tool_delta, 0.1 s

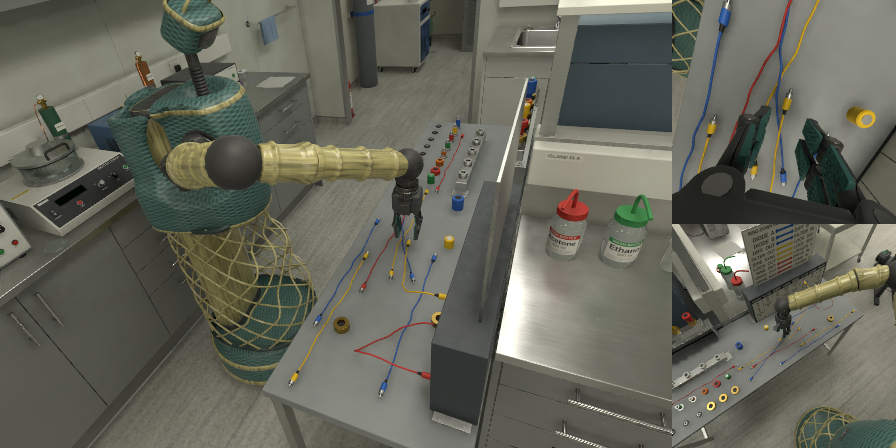R 122 791 994, -1 100 4, 95 2 -31, 43. Camera 875, -7 60 80, 99 12 0

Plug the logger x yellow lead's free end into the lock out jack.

R498500529507499499479
